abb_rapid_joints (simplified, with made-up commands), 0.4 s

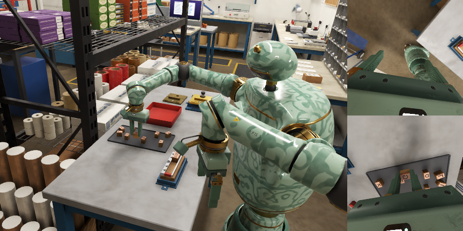R joints 108 46 -104 89 -115 98 -55, 555 -283 75, 0 -1 -100, 92 -40 0, 25. L joints 153 66 -120 123 156 -118 93, 383 304 246, 0 0 -100, 0 -100 0, 110. Torso joints 264. Base. Camera 574 851 721, -15 -89 -44, -99 14 6
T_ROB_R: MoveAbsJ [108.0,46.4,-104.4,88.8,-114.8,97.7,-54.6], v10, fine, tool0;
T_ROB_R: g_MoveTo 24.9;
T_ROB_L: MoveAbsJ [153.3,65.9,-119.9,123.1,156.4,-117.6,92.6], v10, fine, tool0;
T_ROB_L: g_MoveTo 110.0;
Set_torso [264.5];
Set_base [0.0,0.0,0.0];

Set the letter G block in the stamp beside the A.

T_ROB_R: MoveAbsJ [109.8,44.0,-101.2,104.8,-116.3,101.0,-37.4], v300, fine, tool0;
T_ROB_R: g_MoveTo 0.0;
Set_base [0.2,0.2,0.0];
